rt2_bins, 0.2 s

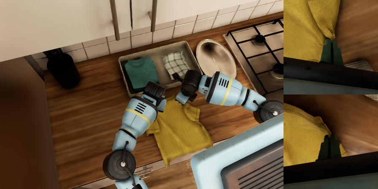R 613 -6 951, 0 -1 -100, 55 -83 1, 2. L 609 157 950, 0 0 -100, 56 83 0, 2. Base. Camera 265 317 1944, 40 -13 -91, -29 -96 1

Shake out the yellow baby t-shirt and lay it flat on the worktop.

0 130 124 126 129 130 148 255 130 127 126 128 128 108 255 128 128 128
